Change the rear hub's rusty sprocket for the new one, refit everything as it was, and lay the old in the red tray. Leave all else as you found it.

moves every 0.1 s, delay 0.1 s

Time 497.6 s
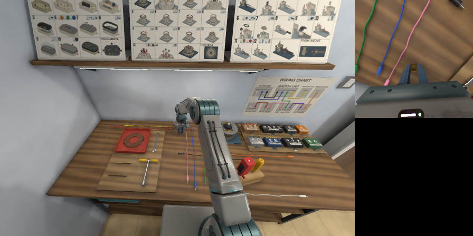C542 R504691417500600500415500447018e526581347 E502541

R537466500500480500500
R544469501499475500500
R546473501499471500500
R548477501499468500500
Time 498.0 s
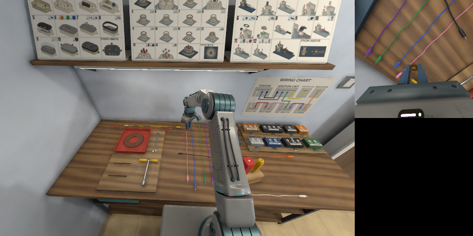C542 R520675418500600500435500424018e537572343 E502541

R548478500500465500500
R549480500500463500500
R550482501500462500500
R551485501499462500500
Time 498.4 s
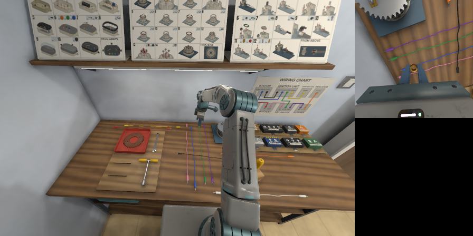C542 R541665418500600500480500402018e552568339 E502541

R551486500499463500500
R551488500500464500500
R552489500500465500500
R553492501500468500500
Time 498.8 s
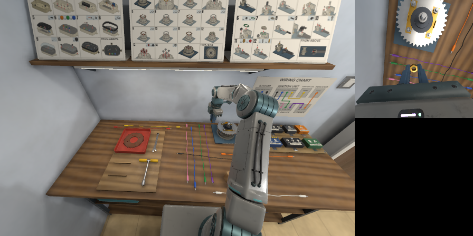C542 R562659419500600500534500406018e566569336 E502541

R551496501500471500500
R545501500500475500500
R537505500500480500500
R524509500500486500500
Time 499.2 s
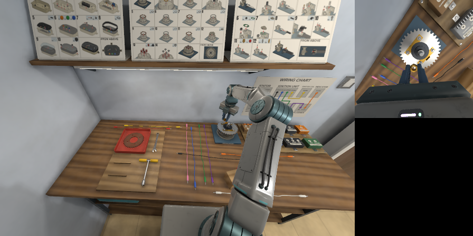C542 R584657419500600500571500429018e578574334 E502541

R512511500500491500500
R505507500500495500500
hold
hold
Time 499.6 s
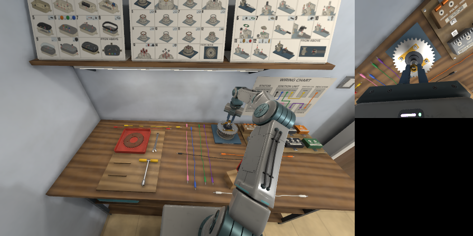C542 R591661419500600500581500441018e582578335 E502541

hold
R499501500
R499503500
R500506500
R500506500
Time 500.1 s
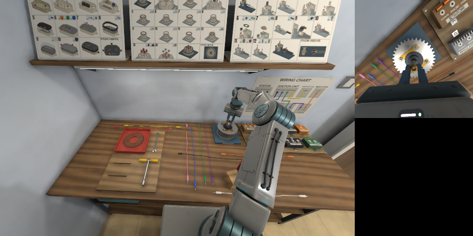C542 R591662419500600500581500441018e582578335 E502541

R500504499
hold
hold
hold
R500502500
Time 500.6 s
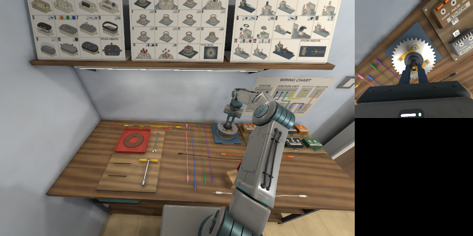C542 R591663419500600500581500441018e582579335 E502541

R500503500500504500500
R500503500500522500500
R499501499500542500500
R499501499500552499500
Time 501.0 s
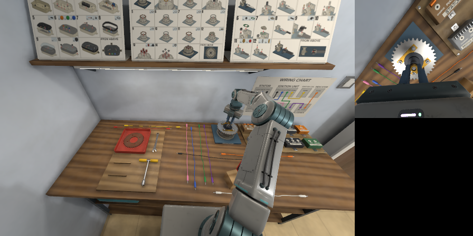C542 R591664419500600500566501425018e581579336 E502541

R499501499500555499500
R500501499500555500500
R500501499500555500500
R500501499500555500500
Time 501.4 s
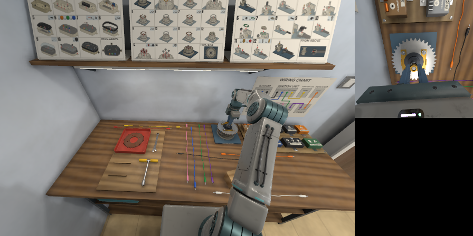C542 R591664419500600500492500400018e577576337 E502541

R500501500500554500500
R500501500500554500500
R500501500500554500500
R500501500500554500500
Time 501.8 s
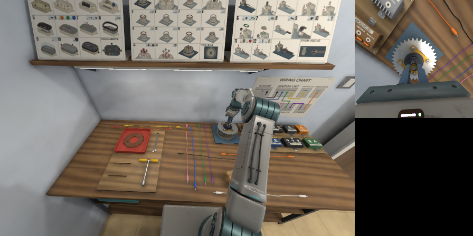C542 R591664419500600500422500437018e571576339 E502541

R500501500500555500500
R500500500500555500500
R500500500500554499500
R500500500500554499500
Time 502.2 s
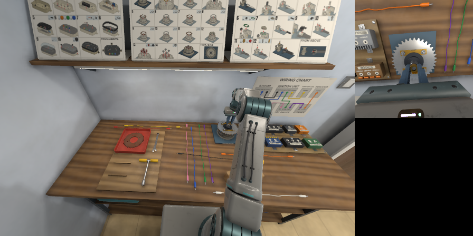C542 R591664419500600500401500512018e566575340 E502541

R500500500500554499500
R500500500500554499500
R500500500500554499500
R500500500500554499500
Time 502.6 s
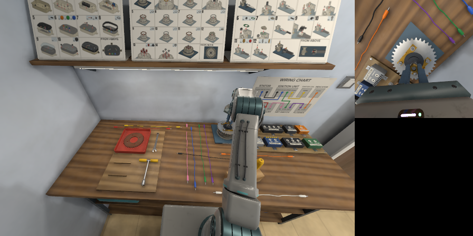C542 R591664419500600500440500580018e561576342 E502541

R500500500501555499500
R500500500500555499500
R500500500500554499500
R500500500500554499500
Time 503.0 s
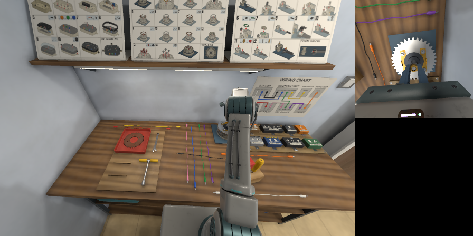C542 R591665419500600500516500599018e556577344 E502541

R500500500500554499500
R500500500501554499500
R500500500501551499500
R500500500500532499500
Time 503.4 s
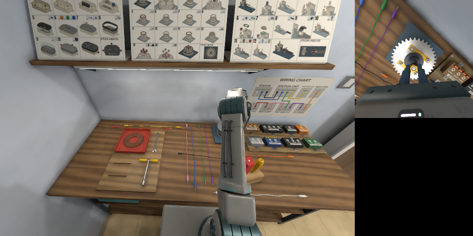C542 R591665419500600500582500557018e552578346 E502541

R500500500500512499500
hold
hold
R500500500500498500510
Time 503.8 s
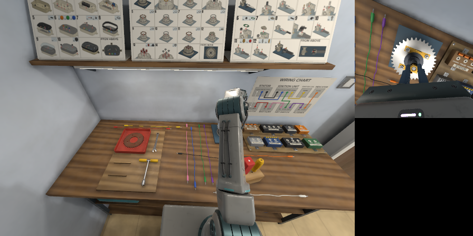C542 R591665419500600500591500540018e550579347 E502541

R500500500500494500509
R500500500500484500500
R500500499500473500500
R501500499500460500500
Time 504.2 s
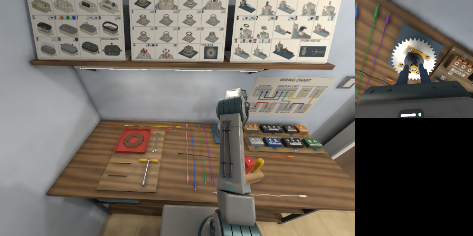C542 R591665419500600500584500555027e551579346 E502541

R500500500500449501500
R500500500500445501500
R501500500500444500500
R500499500500444500500
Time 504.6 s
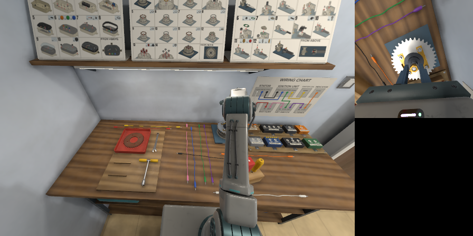C542 R591665419500600500525500597027e555577345 E502541

R499499500500444500500
R500500500500444500500
R500500500499444500500
R500500500499444500500
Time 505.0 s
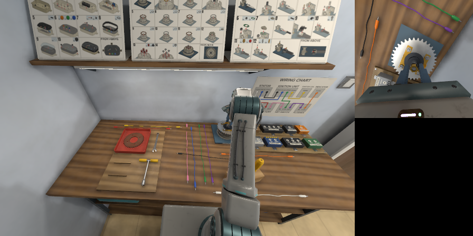C542 R591665419500600500445500583027e560575343 E502541

R500500500500444500500
R500500500500445501500
R500499500499445500500
R500500500499444500500
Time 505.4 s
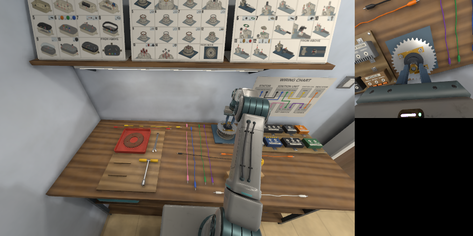C542 R591665419500600500401500516027e565575341 E502541

R500500500500444500500
R500500499500444501500
R500500499500444500500
R500500500500444500500
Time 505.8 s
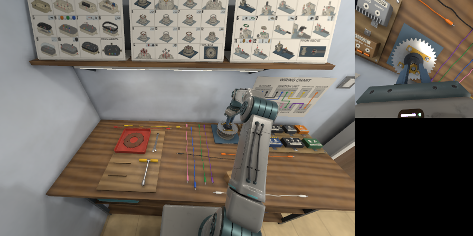C542 R591664419500600500422500438027e570575339 E502541

R500500500500444500500
R500500500499444500500
R500500500499445500500
R500499500500445500500
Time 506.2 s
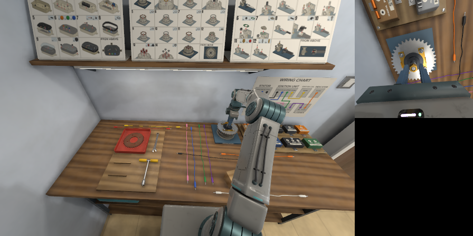C542 R591665419500600500493500400027e575576338 E502541

R500499500500446500500
R500500500500453500500
R499501500500462501500
R500500500499470501500
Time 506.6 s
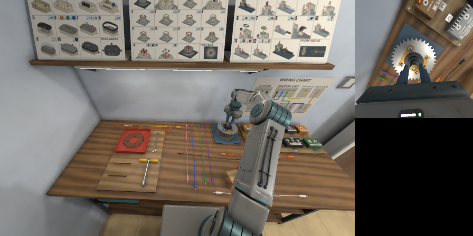C542 R591664419500600500561500421027e580578336 E502541

R500499500500478500473
R500500500
R500500500500502500500
R500500500500515500500
